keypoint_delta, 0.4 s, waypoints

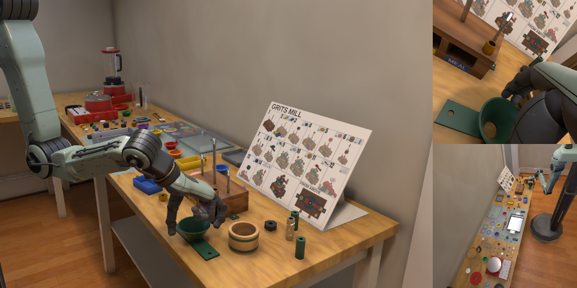R -57 499 807, -1 100 0, 92 1 38, 96, tips 19 -2 148, 31 113 150, 8 113 150, -14 49 79. Base. Camera 1327, 0 33 94, 100 0 0

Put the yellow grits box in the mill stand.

R479472531518500494484500504t500509500i499494500m500493500r500500500 B500500500
